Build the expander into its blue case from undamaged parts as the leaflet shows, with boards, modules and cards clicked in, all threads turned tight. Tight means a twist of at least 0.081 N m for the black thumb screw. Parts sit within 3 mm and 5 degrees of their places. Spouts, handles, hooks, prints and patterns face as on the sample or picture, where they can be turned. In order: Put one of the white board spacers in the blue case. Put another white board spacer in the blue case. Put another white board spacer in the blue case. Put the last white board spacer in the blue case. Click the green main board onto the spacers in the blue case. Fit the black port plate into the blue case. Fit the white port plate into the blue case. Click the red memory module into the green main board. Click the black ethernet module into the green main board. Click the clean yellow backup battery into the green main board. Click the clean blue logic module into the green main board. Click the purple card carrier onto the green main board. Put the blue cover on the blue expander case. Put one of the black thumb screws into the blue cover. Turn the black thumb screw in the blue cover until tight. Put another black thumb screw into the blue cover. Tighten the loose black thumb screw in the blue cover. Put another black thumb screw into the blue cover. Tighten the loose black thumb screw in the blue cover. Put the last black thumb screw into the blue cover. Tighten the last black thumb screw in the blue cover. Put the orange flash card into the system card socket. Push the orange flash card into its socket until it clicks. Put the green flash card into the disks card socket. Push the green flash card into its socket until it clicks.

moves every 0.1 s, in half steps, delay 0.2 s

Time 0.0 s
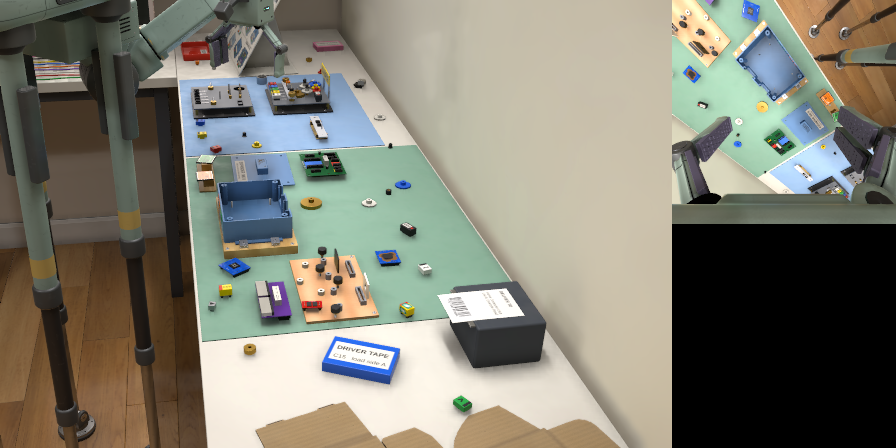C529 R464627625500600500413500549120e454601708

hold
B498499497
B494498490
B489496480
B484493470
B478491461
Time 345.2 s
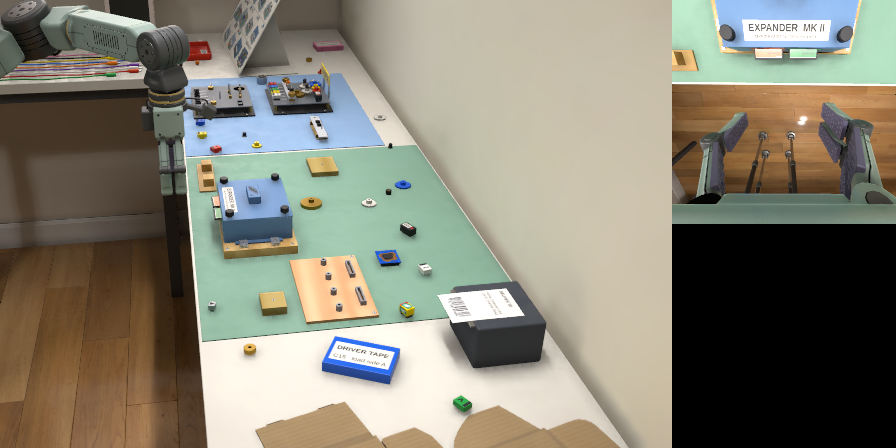C529 R429672603500600500519500402090e356618655

hold
hold
hold
hold
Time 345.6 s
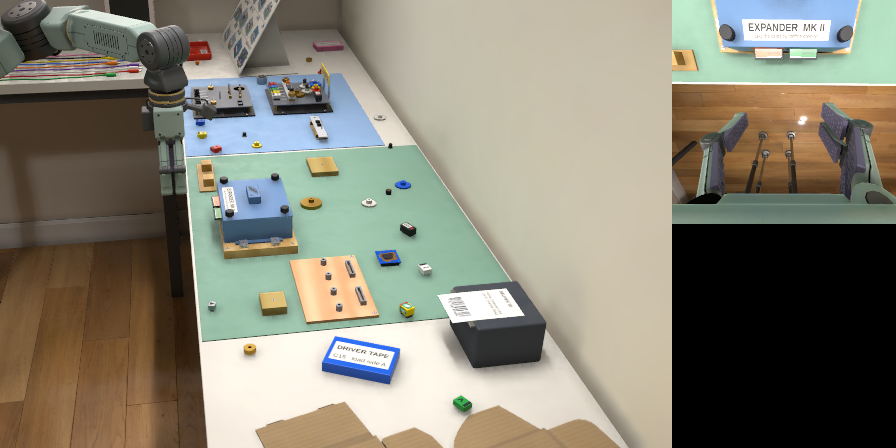C529 R429672603500600500519500402090e356618655

hold
hold
hold
hold
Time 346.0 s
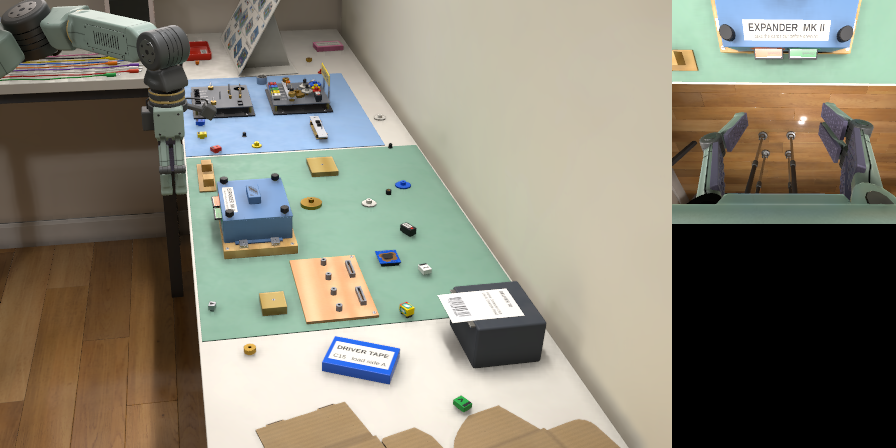C529 R429672603500600500519500402090e356618655

done
